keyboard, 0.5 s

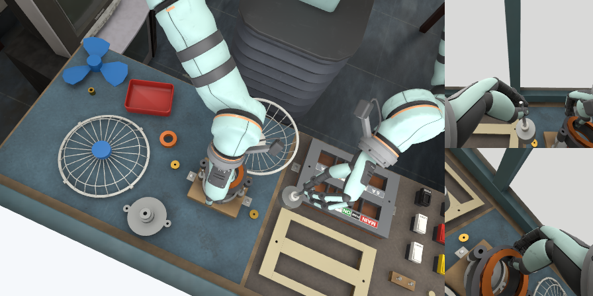R 61 619 155, 8 98 18, -38 20 -90, 10, tips 13 27 104, 20 49 106, 5 49 105. L 216 520 132, -70 72 2, 3 0 100, 0, tips 14 -33 104, 19 -43 105, 5 -47 105. Base. Camera 756, 10 93 37, 99 -11 0

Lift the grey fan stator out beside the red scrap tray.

R> d1 r15 k1 x10 L> thumb -1 0 0
